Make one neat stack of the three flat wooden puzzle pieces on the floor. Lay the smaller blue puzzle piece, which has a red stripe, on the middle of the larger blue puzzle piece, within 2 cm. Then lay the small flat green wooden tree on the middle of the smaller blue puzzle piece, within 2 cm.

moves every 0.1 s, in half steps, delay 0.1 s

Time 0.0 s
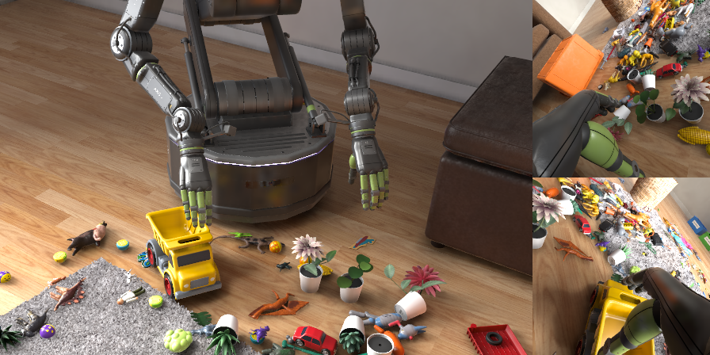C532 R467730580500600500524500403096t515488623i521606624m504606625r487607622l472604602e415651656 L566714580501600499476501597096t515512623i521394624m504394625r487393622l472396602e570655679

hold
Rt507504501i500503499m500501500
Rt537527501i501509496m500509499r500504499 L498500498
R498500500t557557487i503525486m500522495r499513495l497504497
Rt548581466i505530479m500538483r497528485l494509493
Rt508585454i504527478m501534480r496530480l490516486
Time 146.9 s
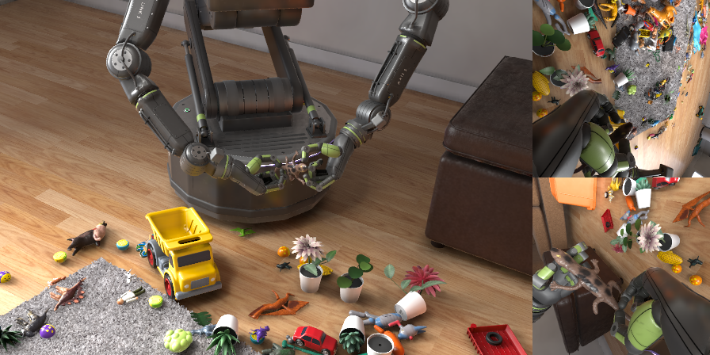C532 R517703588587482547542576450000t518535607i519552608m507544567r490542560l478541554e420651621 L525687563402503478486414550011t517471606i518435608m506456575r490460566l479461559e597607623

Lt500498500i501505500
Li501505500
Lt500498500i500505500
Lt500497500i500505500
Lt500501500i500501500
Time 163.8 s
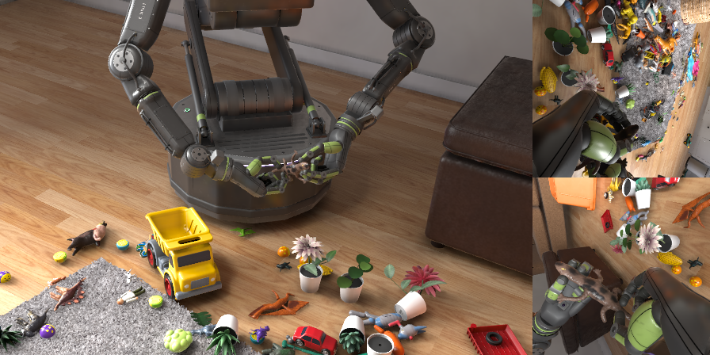C532 R518704587587482547542576450002t518534606i519557608m506545563r490543556l478542551e421651621 L530689569411502455474416547014t515469624i524441625m507439626r490460563l479461557e604642663

Lr500500497
Lr500500497l500500498
hold
Lr500499497l500499498
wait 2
Lt502486496i499507498m499507497r499499498l500499499
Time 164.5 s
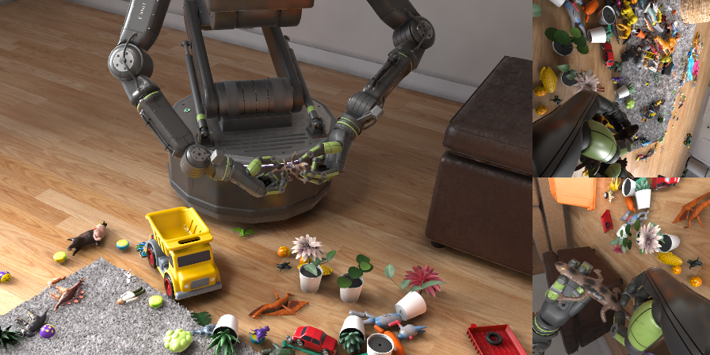C532 R518704587587482547542576450002t518534606i519557608m506545563r490543556l478542551e421651621 L530689569411502455474416547014t515469625i524441626m506439626r490459557l479459552e604642663

Lt502480493i498510497m499510495
Lt502479493m499511495r500499499l500499499
Lt502478492i498510496r500498499
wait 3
Rt500502499i501497499
Rt500501500i500499500
R500500498t500498500i500502500
Rt500495501i499505500
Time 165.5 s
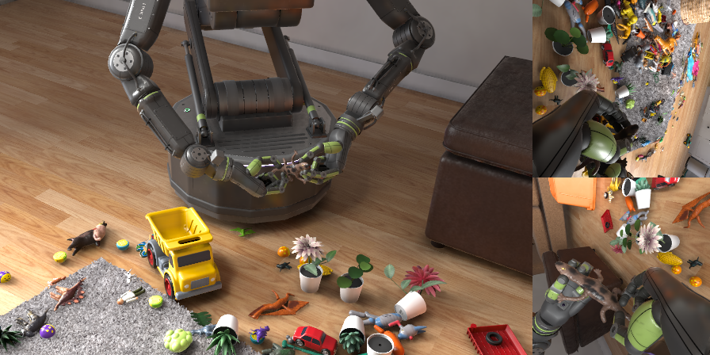C532 R518704587587482547542576450003t518533607i519557608m506545563r490543556l478542551e421651621 L529689569411502455474416547013t515468624i523442625m506439625r490457556l478459551e603642663

Rt500492501i499510499m500499503r500499502l500499501
Rt500496500i499507500m500500506r500499504l501498505
Rm500500506r500499503l500499503
Rm500500506r500499506l501498503
Rt500501499m500499505l501498503
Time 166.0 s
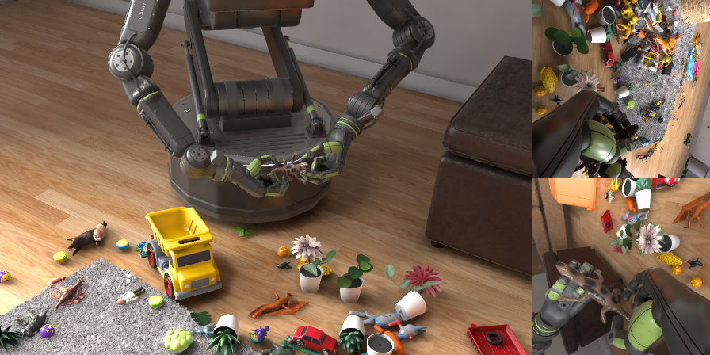C532 R518704587587482547542576450013t518527607i518566608m506544570r490541561l478540555e421651621 L529689569411502455474416547013t515468624i523442625m506439625r490457556l478459551e603642663

Rr500499505
Rm500500502r500500502
Ri500500499r500500502l500500501
R493502496r500500501l500500501
R478504487
R466506480l500501501e497500505
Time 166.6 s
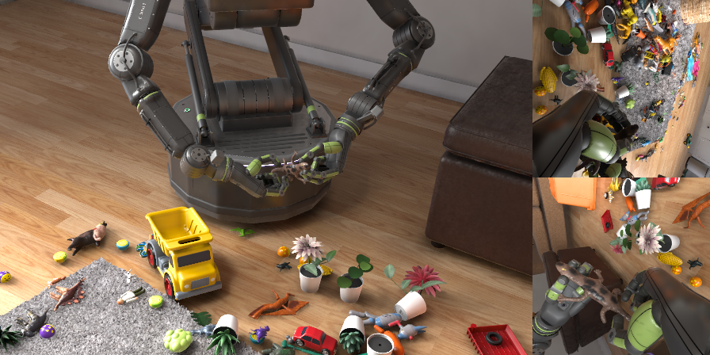C532 R516704586587482547542576450012t518528606i518566607m506544574r490540566l479538558e421651621 L529689569411502455474416547013t515468624i523442625m506439625r490457556l478459551e604642663

R462506479e497502505
R461506481
R458504478
R450502474
R444500475
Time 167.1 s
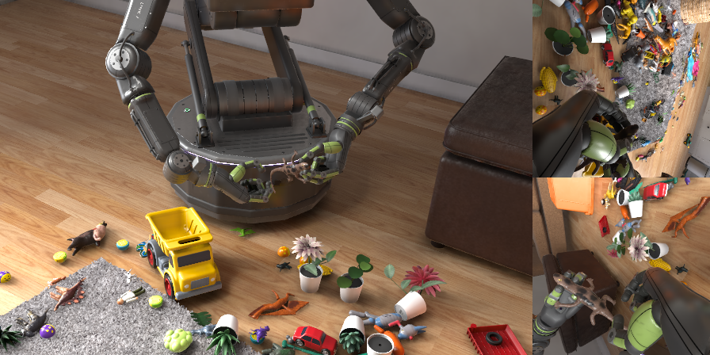C532 R505706580587482547542576450012t518528606i518566607m506544574r490540566l478539559e419650621 L529689569411502455474416547013t515468624i523442625m506439625r490457556l478459551e603642663

R448500476
R455500480
R471498485
R487498493
hold
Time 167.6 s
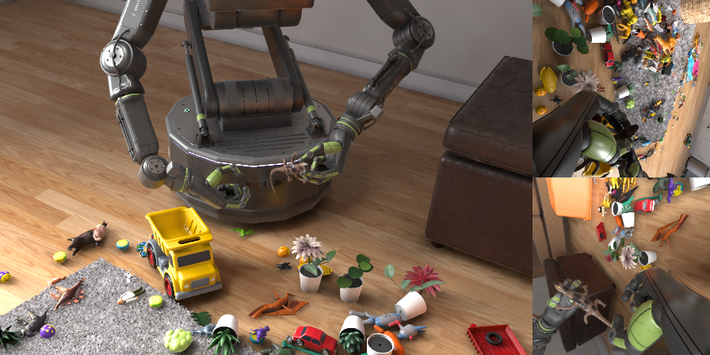C532 R493706575587482546542576450012t518528606i518566607m506544574r490540566l478539559e417649619 L529689569411502455474416547013t515468624i523442625m506439625r490457556l478459551e603642663

hold
hold
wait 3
R502500498 L505506503505494497500
L508514508510488494500
L513520513514482491500
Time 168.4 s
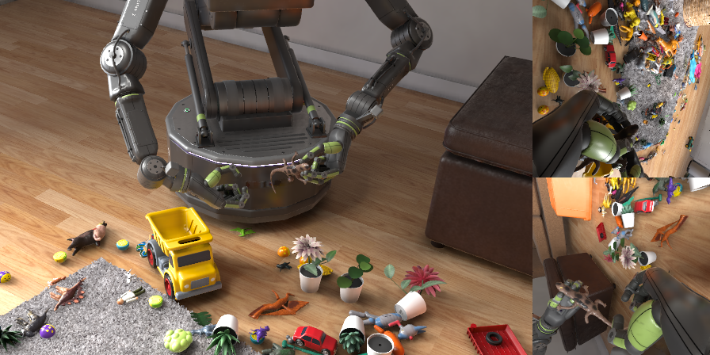C532 R494706575587482547542576450012t518528606i518566607m506544574r490540566l478539559e417649619 L530691570413506451470415543013t515468624i523442625m506439625r490457556l478459551e601645666

R500500500 L517522514517478489500t503479493m499511495
L517524514517478487500
L517524514517478487500
L517524514519476488500
L518524512519476488500e461526520
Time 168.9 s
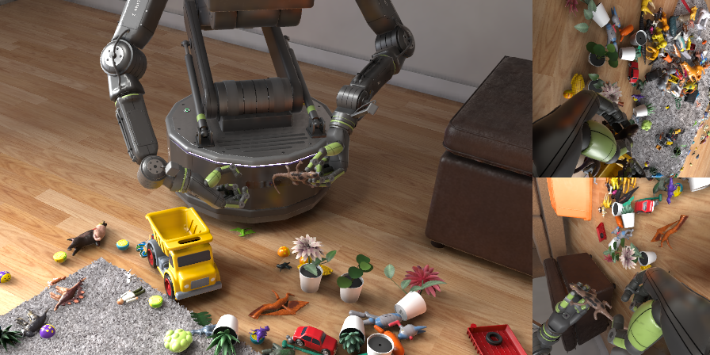C532 R493706575587482547542576450012t518528606i518566607m506544574r490540566l478539559e417649619 L536698573427525437453414520013t515468624i523442625m506440625r490457556l478459551e593654676

L518524512517478489500e452528522
L517526514517478489500e446528521
L515526514517478487500e445526516
L516524512517478487500e442524512
L516524512519478488500e439522507
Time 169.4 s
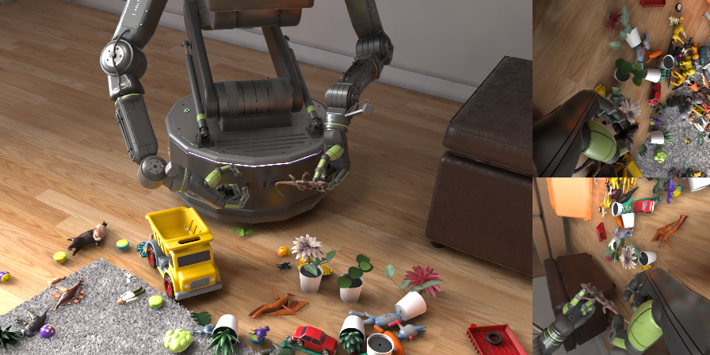C532 R493706575587482547542576450012t518528606i518566607m506544574r490540566l478539559e417649619 L541706577445543429442419495013t515468624i523442625m506440625r490457556l478459551e578661681

L516524512519478488500e438518504
L516526512517478487500e440516501
L516526512517476487500e452510493
L516524512519476488500e464506486
L516524512519478488500
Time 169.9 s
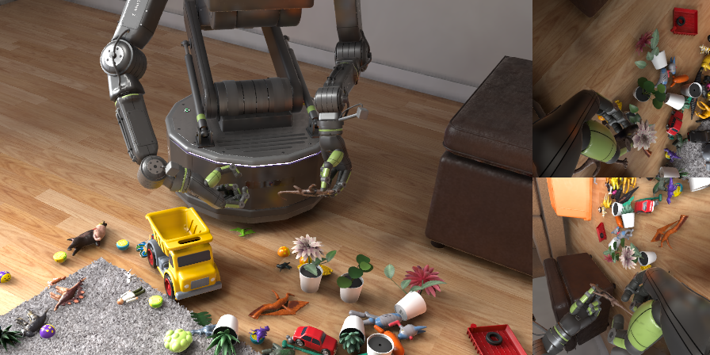C532 R493706575587482547542576450012t518528606i518566607m506544574r490540566l478539559e417649619 L547713580467561428437429468013t515468624i523442625m506440625r490457556l478459551e564664680

L516526512517478487500
L516524510517478487500
L517524508517478487500
L518526510519478488500
L516526510519478490500
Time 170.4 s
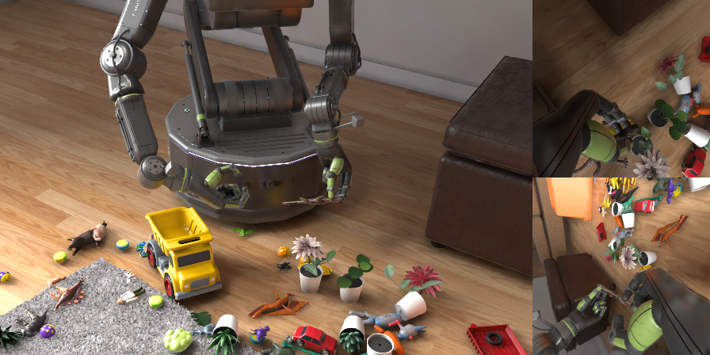C532 R493706575587482547542576450012t518528606i518566607m506544574r490540566l478539559e417649619 L552721584490576435439444444013t516468624i523441625m506440625r490457556l478459551e557664673

L516526510517478489500
L516526510517478487500
L514526509519478488500
L511526507517478487500
L509528506517480489500e464488459
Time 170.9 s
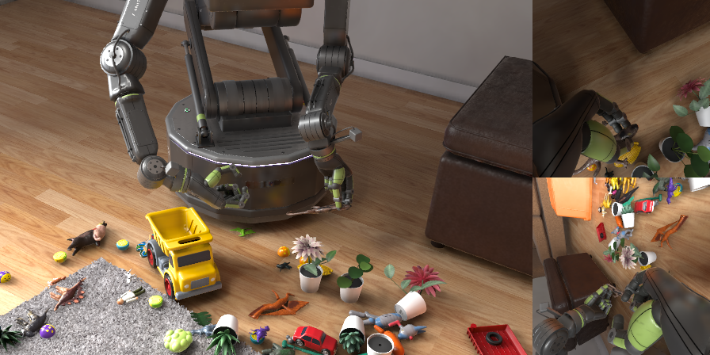C532 R493706575587482547542576450012t518528606i518566607m506544574r490540566l478539559e417649619 L557729587511585449448461424013t516468624i523441625m506440625r490457556l478459551e551662663

L506538508513488499500e472490471
L504548509507498506500e493494484
L502552509504502509500e505494487
L498554508504502511500
L496554507504502511500
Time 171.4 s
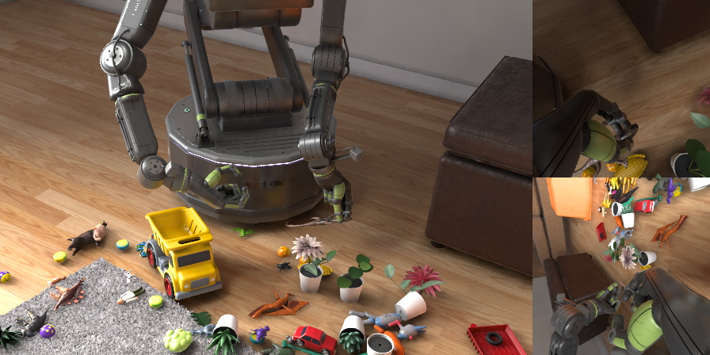C532 R493706575587482547542576450012t518528606i518566607m506544574r490540566l478539559e417649619 L557742589510589456452465419013t516468624i523441625m506440625r490457556l478459551e548660657

L494554507504502509500t501479492
L492550508504502509500
L489544512504504511500
L489536514504506511500e506494483
L489528514504506509500e511496488
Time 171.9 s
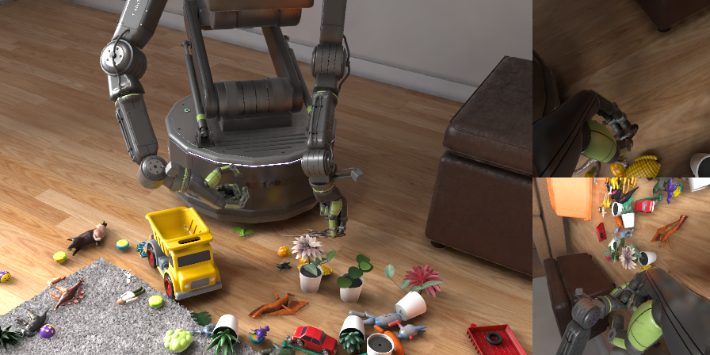C532 R493706575587482547542576450012t518528606i518566607m506544574r490540566l478539559e417649619 L554755592500591459453464420013t515468624i523442625m506440625r490457556l478459551e547657650

L489522514504506509500e510498494
L486520515504506509500e508500500
L486518517504508509500e508500502
L485518519504508509500e508500502
L486518517502506509500e506500501
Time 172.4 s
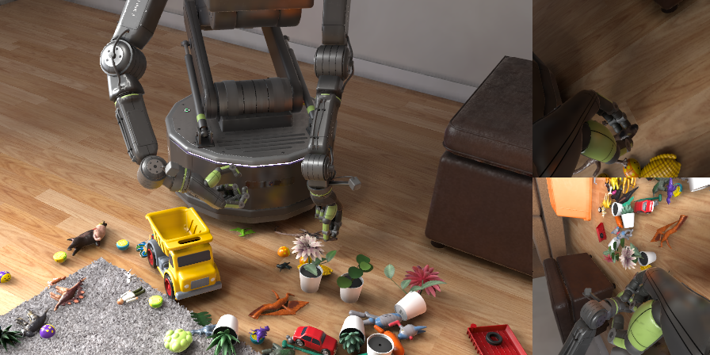C532 R493706575587482547542576450012t518528606i518566607m506544574r490540566l478539559e417649619 L550761597490592462450463422013t515468624i523442625m506440625r490457556l478459551e550657649

L486516515502506509500e504500501
L492510510503504507500
hold
hold
L493504505502504502500
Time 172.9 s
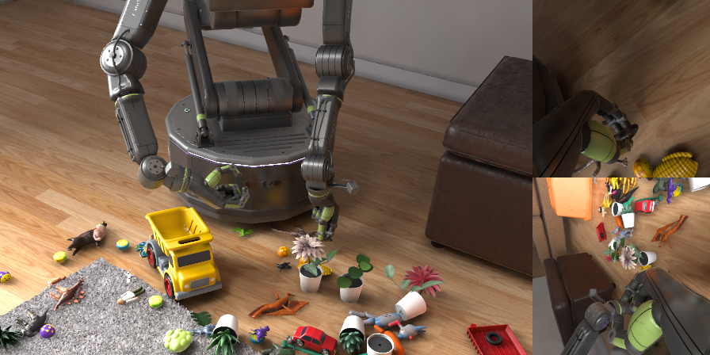C532 R493706575587482547542576450012t518528606i518566607m506544574r490540566l478539559e417649619 L548763599486592464450462422013t515468624i523442625m506440625r490457556l478459551e550657649

L487508511503506507500
L484512515503506507500
L487512513503506507500
L485510513505508507500e503498495
L487510513505506507500e503498495
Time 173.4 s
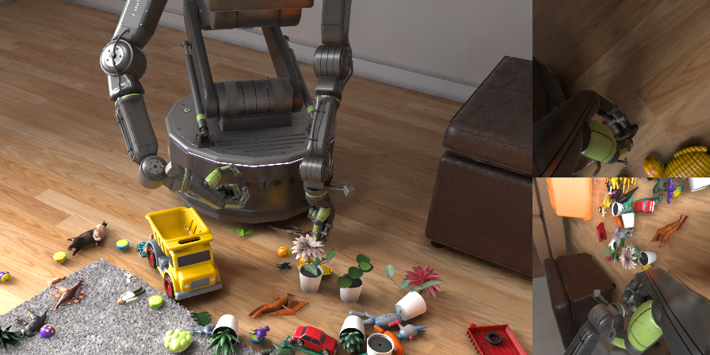C532 R493706575587482547542576450012t518528606i518566607m506544574r490540566l478539559e417649619 L544766603478592467447461425013t515468624i523442625m506440625r490457556l478459551e549657649

L489510512503506507500e501498496
L489510514502508509500
L493510515503508507500
L492510517503508505500
L496508518503510503500
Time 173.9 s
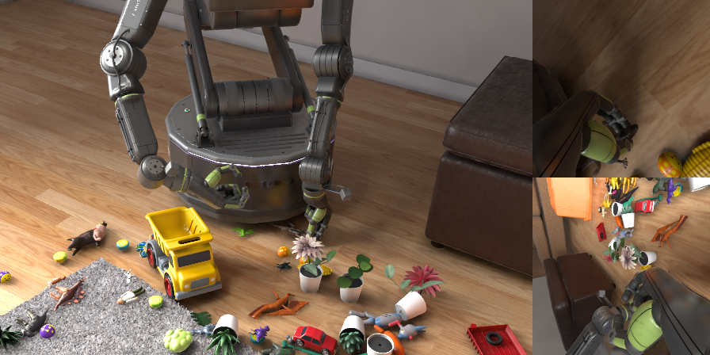C532 R493706575587482547542576450012t518528606i518566607m506544574r490540566l478539559e417649619 L541769607471591471444459427013t515468624i523442625m506440625r490457556l478459551e549657650

L504506519503510503500
L512504521503508503500
L516504522502508502500
L518502520500506502500
L522502519502504500500
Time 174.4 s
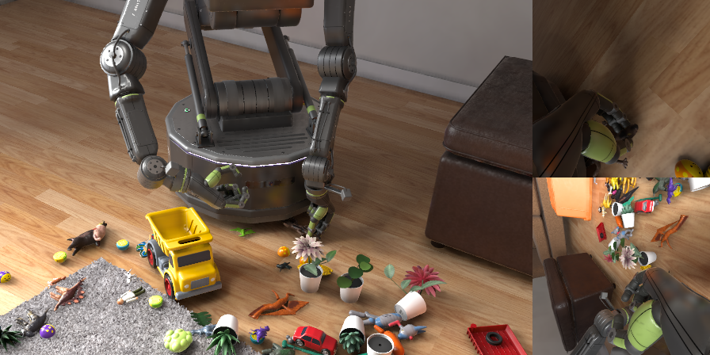C532 R493706575587482547542576450012t518528606i518566607m506544574r490540566l478539559e417649619 L544770613467591475440460431013t515468624i523442625m506440625r490457556l478459551e554660657

L525502518
L523500515
L525500518e530504523
L521500515
L512500509
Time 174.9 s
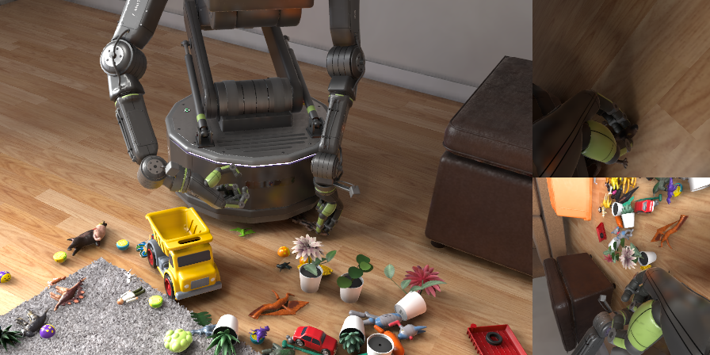C532 R493706575587482547542576450012t518528606i518566607m506544574r490540566l478539559e417649619 L550770617467591476439460432013t515468624i523442625m506440625r490457556l478459551e561662662

L503500503
hold
hold
L501500496
L502500492
L502498490498500500500
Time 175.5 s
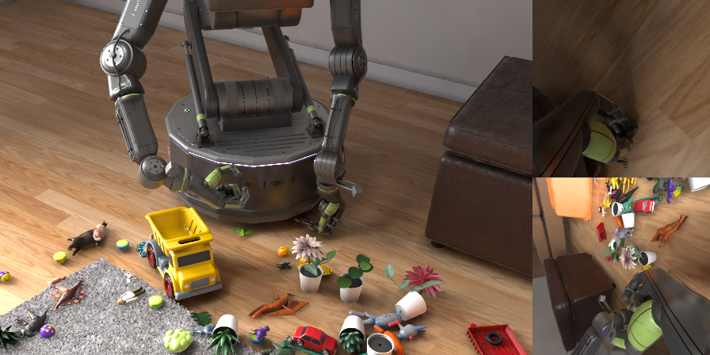C532 R493706575587482547542576450012t518528606i518566607m506544574r490540566l478539559e417649619 L551770617467591476439460432013t515468624i523442625m506440625r490457556l478459551e561661662

L502498490
L504500491
L503498488
L503498488498498500500
L504500491
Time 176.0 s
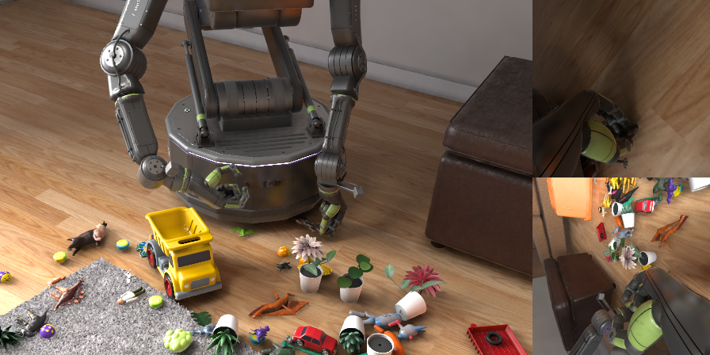C532 R493706575587482547542576450012t518528606i518566607m506544574r490540566l478539559e417649619 L552770614468591475439459432013t515468624i523442625m506440625r490457556l478459551e560661660

L504500491
L503498488
L503498488
R502500500 L505500489498500498500t500479493i499510497m500511495
L503500488
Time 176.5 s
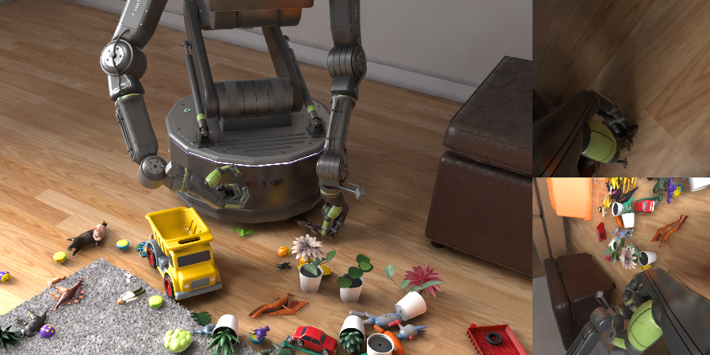C532 R494706575587482547542576450012t518528606i518566607m506544574r490540566l478539559e418649619 L553769611469591474439459432013t515468624i523441625m506440625r490457556l478459551e560660657

R500502500 L500500490
L503500488
R500500498 L503500488498498500500
L502500492
hold
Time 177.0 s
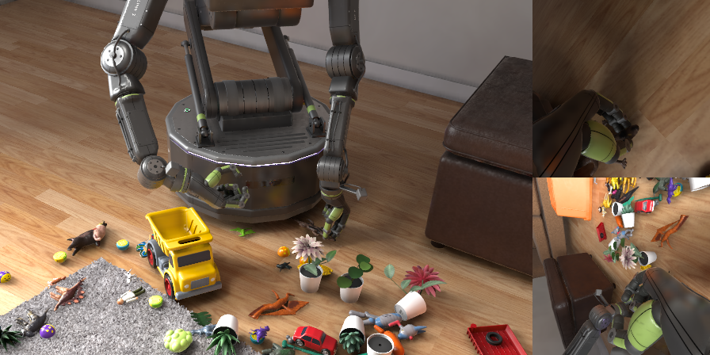C532 R494706575587482547542576450012t518528606i518566607m506544574r490540566l478539559e418649619 L553769608469591472439459432013t514468624i524442626m506440625r490457556l478459551e559659654

hold
L500502498
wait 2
Lt502478492
hold
L500504500
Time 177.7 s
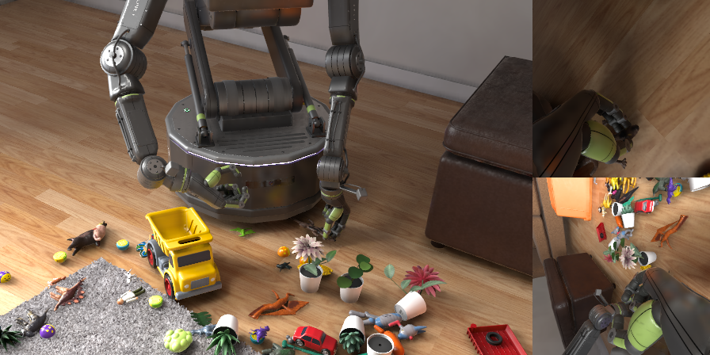C532 R493706575587482547542576450012t518528606i518566607m506544574r490540566l478539559e418649619 L553769608469591472439459432013t515468624i524442626m506440625r490457556l478459551e558659654

hold
L502502500
hold
hold
L501500488500498498500
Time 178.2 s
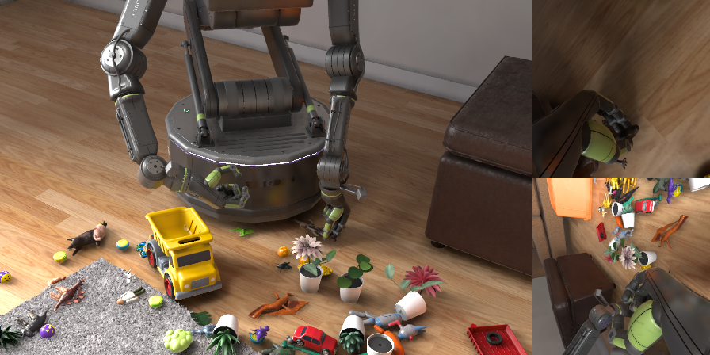C532 R493706575587482547542576450012t518528606i518566607m506544574r490540566l478539559e418649619 L553769608469591472439459432013t515468624i524442626m506440625r490457556l478459551e558659654

L503496478499496496500
L502492472497494495500
L503492476497494495500
L504490474497494495500
R504498501 L505492479497494497500
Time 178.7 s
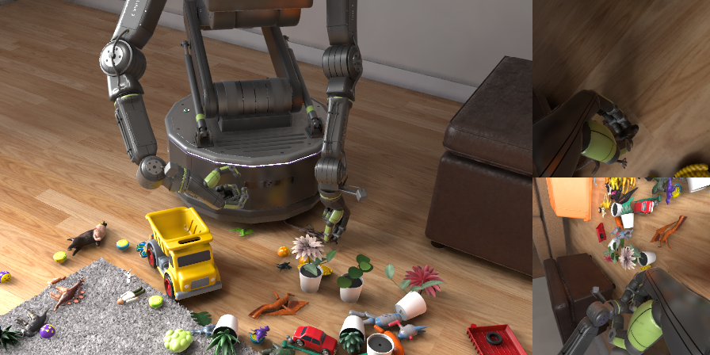C532 R493706575587482547542576450012t518528606i518566607m506544574r490540566l478539559e417649619 L554767602475592469441460430012t515468624i524442626m506440625r490457556l478459551e555657648

L505494487
L503498495500498500500t503478492i498510496
R500500500
R500500500 L496500499500500500500
hold
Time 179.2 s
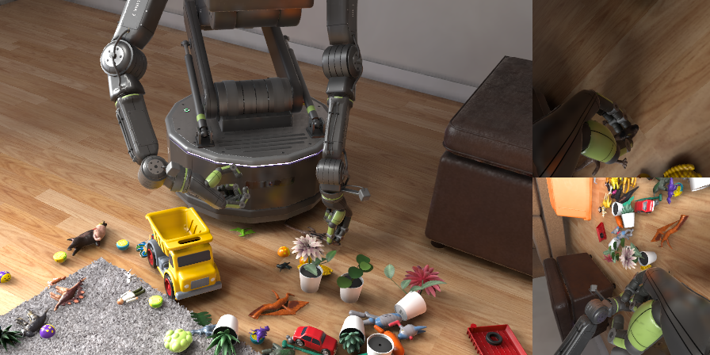C532 R494706575587482547542576450012t518528606i518566607m506544574r490540566l478539559e418649619 L554766600476592468442460429012t515468624i524442625m506440625r490457556l478459551e555656647

R498500500 L498500500
hold
hold
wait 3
L498500500
hold
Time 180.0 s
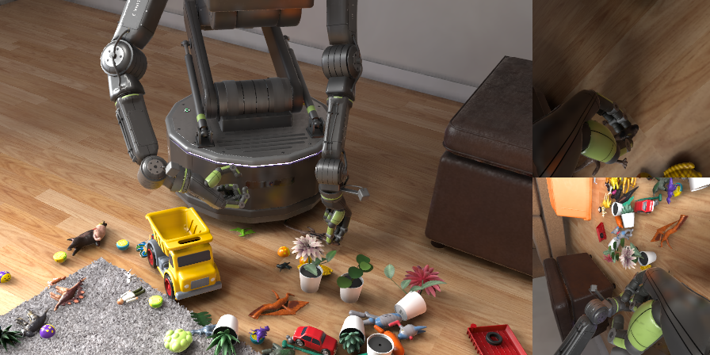C532 R494706575587482547542576450012t518528606i518566607m506544574r490540566l478539559e418649619 L554766600476592468442460429012t515468624i524442625m506440625r490457556l478459551e555656647

hold
hold
L484498507502496498500
L468498513503494495500e487500501
L460498515503492495500e482498496
L464498514505492495500e481496494
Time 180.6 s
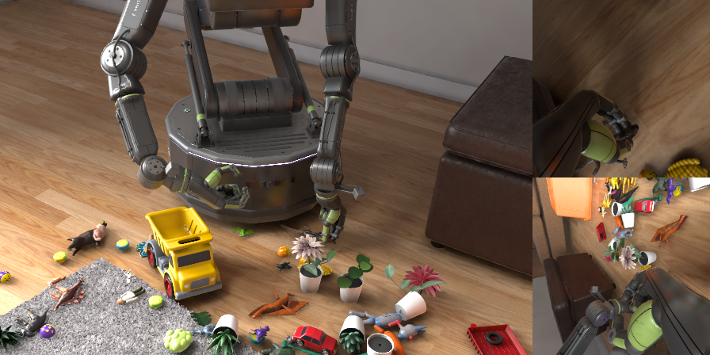C532 R493706575587482547542576450012t518528606i518566607m506544574r490540566l478539559e418649619 L550766602479593468443462427012t515468624i524442625m506440625r490457556l478459551e552656647

L467500519507494495500e480498496
L471502520505498497500e486500499
L481504522504504499500e497502505
L490504524506506499500e505504507
L498504520506508501500
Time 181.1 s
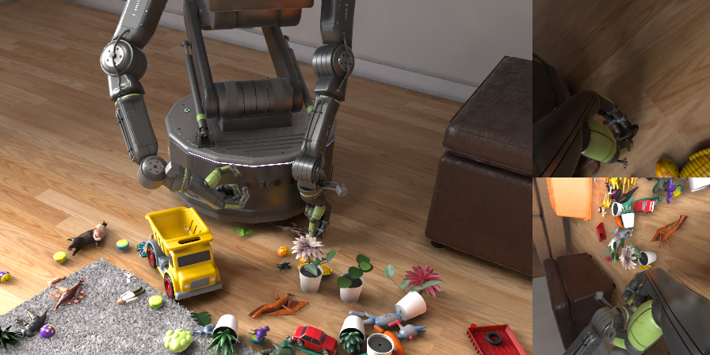C532 R493706575587482547542576450012t518528606i518566607m506544574r490540566l478539559e418649619 L542767607483595472443468424012t515468624i524442625m506440625r490457556l478459551e550656647

L501504513504508501500
L505502507502508500500
L505500503502508500500
L508500502502508500500
L509500498502506500500
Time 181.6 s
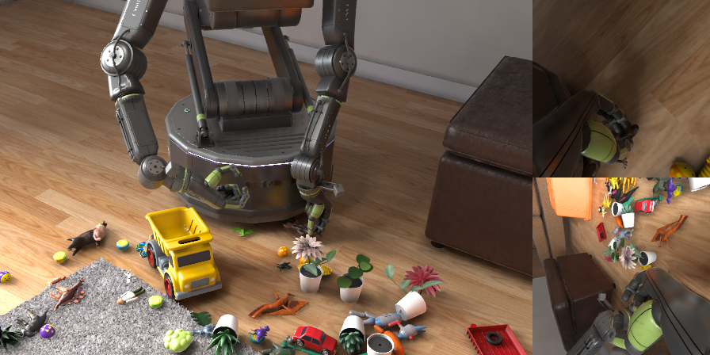C532 R494706575587482547542576450012t518528606i518566607m506544574r490540566l478539559e418649619 L543767610481595477438470428012t515468624i524442625m506440625r490457556l478459551e552657649

L507500495500502500500t504478492i497511496
L506498491498498500500
L508498490498498500500
L508498490498498500500
L504496491498498500500
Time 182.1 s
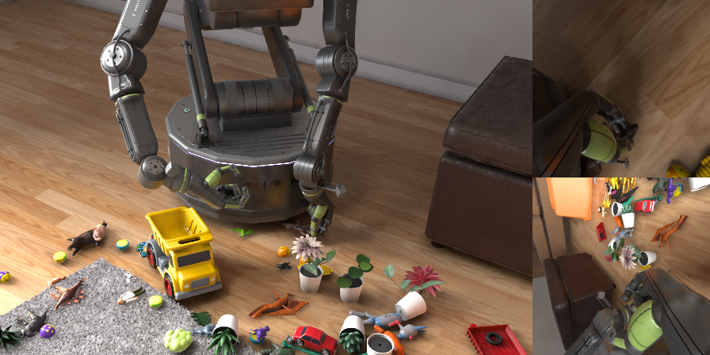C532 R493706575587482547542576450012t518528606i518566607m506544574r490540566l478539559e418649619 L545767608481595476437470428012t516468624i523442626m506441625r490457556l478459551e552656648

L504496491
L507498489498498500500
L505498489t501478492m500509496
hold
L500498498
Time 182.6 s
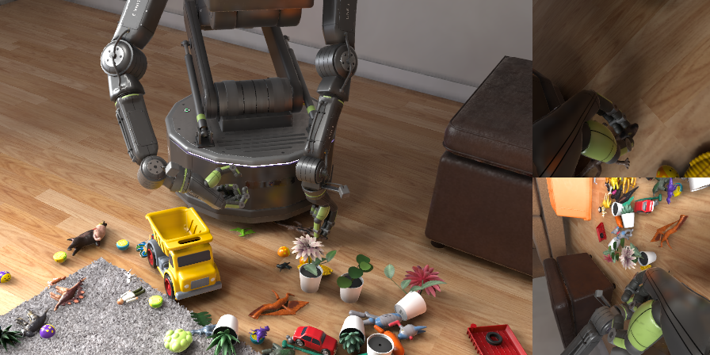C532 R494706575587482547542576450012t518528606i518566607m506544574r490540566l478539559e418649619 L546766606482595474438469428012t516468624i523441626m506441625r490457556l478459551e551655646

hold
hold
L497500497500496500500
L491500494498490502500
L484500500498488502500
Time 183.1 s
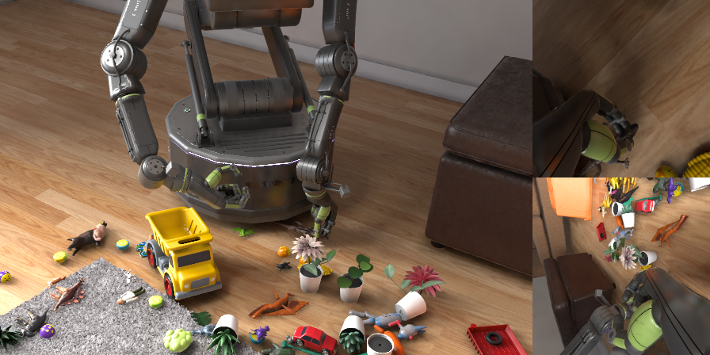C532 R494706575587482547542576450012t518528606i518566607m506544574r490540566l478539559e418649619 L546766605483595473440468427012t516468624i523442626m507441625r490457556l478459551e550655646

L479502510500490500500
L483504519502494500500
R502498500 L495504523503498503500
L504506526
L511506523504500501500
